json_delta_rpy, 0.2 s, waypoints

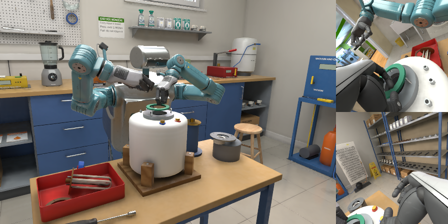R 628 -226 1106, -41 71 -57, 86 51 0, 16, tips 17 25 106, 17 69 108, 6 44 74. L 493 -77 999, 6 -11 -99, -64 76 -12, 3, tips 18 -34 107, 20 -57 108, 6 -45 63. Base. Camera 1374 -579 1243, -83 50 -26, 51 86 3

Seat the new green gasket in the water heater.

{"right": {"position": {"x": 0.0, "y": 0.1, "z": 0.1}, "thumb": {"thumb_x": 0.0, "thumb_y": -0.1, "thumb_z": 0.0}, "index": {"index_x": 0.0, "index_y": -0.1, "index_z": 0.0}, "middle": {"middle_x": 0.0, "middle_y": 0.1, "middle_z": 0.0}}, "left": {"position": {"x": 0.0, "y": 0.0, "z": -12.0}, "rotation": {"roll": 0.0, "pitch": 0.0, "yaw": -0.1}, "grip": 0.00, "thumb": {"thumb_x": 0.1, "thumb_y": -4.6, "thumb_z": -1.8}, "index": {"index_x": 0.6, "index_y": 5.9, "index_z": -3.8}, "middle": {"middle_x": 0.0, "middle_y": 0.0, "middle_z": -0.1}}, "base": {"forward": 0.0, "left": -0.2, "turn_left": 0.0}}
